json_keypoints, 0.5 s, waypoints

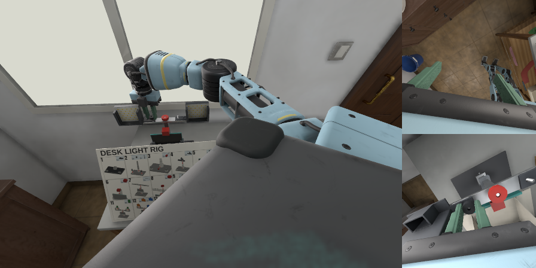R 604 -318 1049, 1 -1 -100, -83 -55 0, 24. L 347 479 1214, 0 0 -100, 0 -100 0, 110. Base. Head -49 43. Camera 76 -62 1441, 48 -55 -68, -75 -66 0
{"right": {"points": [603.6, -316.8, 1169.2, 622.8, -305.9, 1049.2, 585.7, -330.3, 1049.3]}, "left": {"points": [347.1, 478.7, 1334.4, 347.3, 413.8, 1214.3, 347.1, 543.8, 1214.5]}, "base": [0.0, 0.0, 0.000], "head": [-0.850, 0.751]}

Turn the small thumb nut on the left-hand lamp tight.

{"right": {"points": [601.7, -316.1, 1168.2, 617.0, -326.0, 1048.4, 586.8, -309.5, 1048.1]}, "left": {"points": [346.9, 478.3, 1335.0, 347.1, 413.5, 1214.9, 346.9, 543.5, 1215.2]}, "head": [-0.849, 0.751]}
